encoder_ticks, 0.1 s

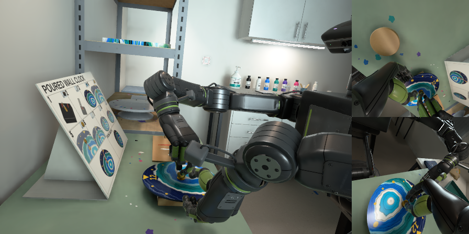R joints 90 4 -75 52 117 -93 -73, 499 50 913, 0 0 -100, -57 82 0, 8, tips 15 35 124, 23 58 125, 6 58 126, -10 40 66, -21 39 60. L joints 114 63 -114 107 -61 49 -48, 495 168 926, 24 -94 -25, -10 -28 95, 35, tips 15 -23 124, 21 -72 125, 4 -74 126, -12 -76 122, -27 -80 110. Torso joints 287. Base. Camera 589 604 1181, -11 -97 -24, -99 9 9
3073,2098,1197,2639,3378,994,1212,8,15,35,124,23,58,125,6,58,126,-10,40,66,-21,39,60,3341,2768,746,3269,1359,2609,1498,35,15,-23,124,21,-72,125,4,-74,126,-12,-76,122,-27,-80,110,287,0,0,2048

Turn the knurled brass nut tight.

3064,2103,1194,2651,3369,1006,1215,9,15,35,124,23,59,125,6,58,125,-10,40,66,-21,39,60,3340,2768,746,3269,1359,2609,1497,35,15,-23,124,21,-72,125,4,-74,126,-12,-76,122,-27,-80,110,287,0,0,2048
